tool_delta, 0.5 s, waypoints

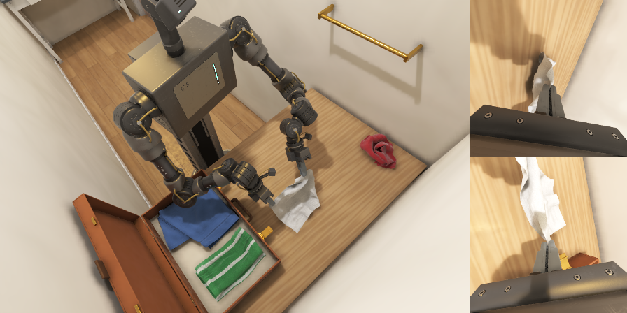R 8 1018 343, 45 86 -25, 52 -47 -71, 2. L 152 1011 463, 23 75 -63, 45 -65 -61, 2. Base. Camera 1927, -12 87 48, 99 14 0

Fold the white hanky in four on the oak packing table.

R511538471479499498499 L504542484491506534498 B500500500
